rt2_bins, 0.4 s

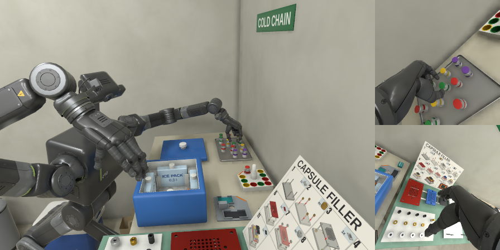R 378 -301 359, 0 0 -100, 100 0 0, 96, tips 15 -12 123, 21 106 124, 4 106 125, -13 107 122, -28 104 102. L 568 494 69, 1 0 -100, -99 -13 -1, 17, tips 15 -24 124, 15 -70 125, 6 -43 74, -10 -40 66, -21 -39 60. Base. Camera 661 -688 628, -27 89 -36, 96 27 -6

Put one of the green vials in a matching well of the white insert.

0 128 128 128 128 128 128 0 128 128 128 128 128 128 128 128 128 128 128 128 128 128 128 129 128 117 128 128 128 235 128 123 128 128 132 128 128 128 128 128 128 128 128 128 128 128 128 128
